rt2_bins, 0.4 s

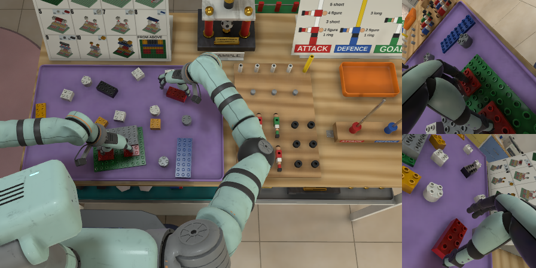R 573 -151 856, 0 1 -100, 35 94 1, 76, tips 13 -5 104, 20 84 105, 5 84 105. L 369 20 839, -2 16 -99, -17 97 16, 49, tips 13 3 105, 13 -81 105, 5 -36 62. Base. Camera 19 -237 1949, 35 0 -94, 1 -100 0

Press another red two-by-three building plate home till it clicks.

0 128 128 128 128 128 128 15 128 128 128 128 128 128 128 128 128 128 129 124 128 128 128 99 128 128 128 128 128 128 128 128 128 128 128 128
